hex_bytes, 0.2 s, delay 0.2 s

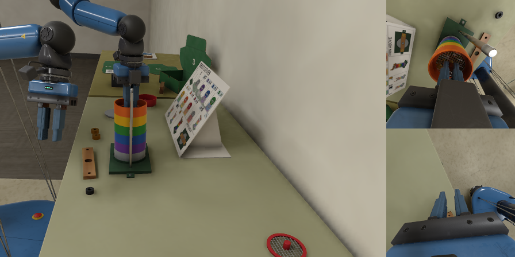R -301 328 674, -2 94 -34, -100 0 4, 22. L -161 325 927, 0 100 0, -89 0 -45, 12. Base. Camera 513, 4 38 92, 100 -9 0

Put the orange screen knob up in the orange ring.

800800800800800800C35800800800800800800A35800800800
